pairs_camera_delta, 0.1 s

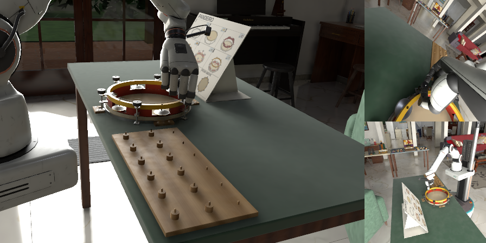R 5 -56 1114, -7 92 38, 21 38 -90, 7, tips 24 45 153, 25 85 156, 9 62 99, -14 57 89, -30 56 80. Base. Camera 426, 6 -92 -38

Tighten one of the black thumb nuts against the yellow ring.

position x=+1 y=-1 z=+1 rotation rx=-0.8 ry=+10.4 rz=+4.3 grip=-7 thumb thumb_x=+2 thumb_y=+13 thumb_z=-5 index index_x=+3 index_y=-14 index_z=-6 middle middle_x=+0 middle_y=+0 middle_z=-4 ring ring_x=+0 ring_y=+0 ring_z=-4 little little_x=+0 little_y=+1 little_z=-3 | base forward=+0 left=+0 turn_left=+0.0
